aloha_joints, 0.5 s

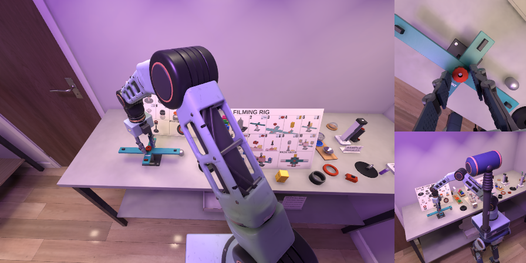R joints -34 44 9 83 -8 54 -5, 469 371 109, 0 0 -100, 77 -64 0, 39. Torso joints 407. Base. Head 0 46. Camera 1 135 695, 70 0 -72, 0 -100 0
[-0.596, 0.769, 0.163, 1.443, -0.140, 0.944, -0.083, 0.28, 0.407, 0.000, 0.000, 0.000, 0.000, 0.799]

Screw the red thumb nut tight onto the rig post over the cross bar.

[-0.437, 0.802, 0.411, 1.442, -0.357, 0.972, -1.016, 0.28, 0.407, 0.000, 0.000, 0.000, 0.001, 0.798]
